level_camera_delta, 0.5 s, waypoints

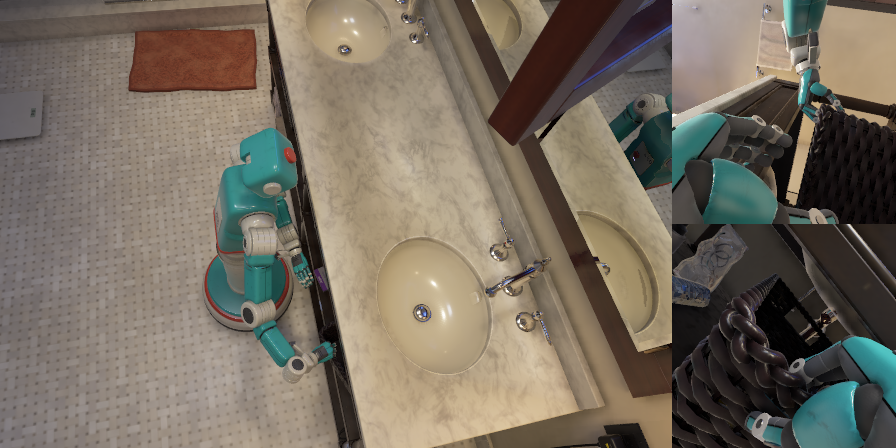R 114 1476 289, 34 89 30, 78 -44 45, 6, tips 10 16 82, 14 31 82, 3 33 81, -9 32 82, -20 35 73. L 37 1444 490, 52 67 -53, 1 62 78, 46, tips 10 -3 83, 14 -59 83, 3 -58 83, -8 -59 80, -18 -60 72. Camera 1679, 8 90 43, 100 -9 0

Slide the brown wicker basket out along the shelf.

R483501534500513500494t507541470i498480487m501492496r502492495l503495497 L500500500500500500499t500500500i500500500r500500500l500500500
